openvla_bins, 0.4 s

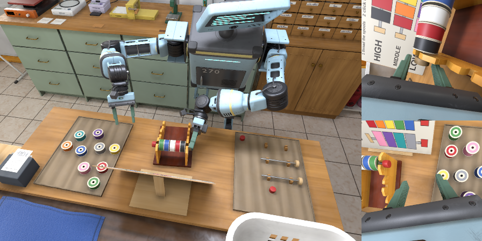R -247 1 1051, 9 95 29, -98 13 -13, 62. L 48 116 1053, -30 92 -24, 2 26 97, 46. Base. Camera 955, 0 -68 -73

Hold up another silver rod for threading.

128 128 128 128 128 128 143 146 103 130 137 130 127 107 128 128 128
